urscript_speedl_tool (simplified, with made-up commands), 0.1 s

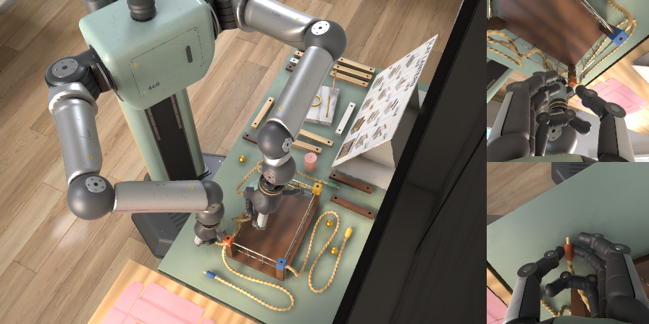R -184 1423 623, -12 99 12, 75 1 66, 12, tips 0 -13 146, 23 24 147, 0 16 148, -23 -21 97. L -42 1227 594, -27 96 -2, 7 0 -100, 23, tips 0 21 145, 23 -24 147, 0 -19 147, -23 22 98. Base. Camera 1442, -5 85 52, 100 6 0

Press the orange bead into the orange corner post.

right: speedl(in_tool([0.000, 0.000, 0.000, 0.00, 0.00, 0.00]), a=5)
right: rq_move(225)
right: set_thumb([0.000, -0.019, -0.010])
right: set_index([0.000, 0.000, 0.000])
right: set_middle([0.000, 0.000, 0.000])
right: set_ring([0.000, 0.000, 0.000])
left: speedl(in_tool([0.000, 0.000, 0.000, 0.00, 0.00, 0.00]), a=5)
left: rq_move(207)
left: set_thumb([0.000, 0.000, 0.000])
left: set_index([0.000, 0.000, 0.000])
left: set_middle([0.000, 0.000, 0.000])
left: set_ring([0.000, 0.000, 0.000])
set_base([0.000, 0.000, 0.00])
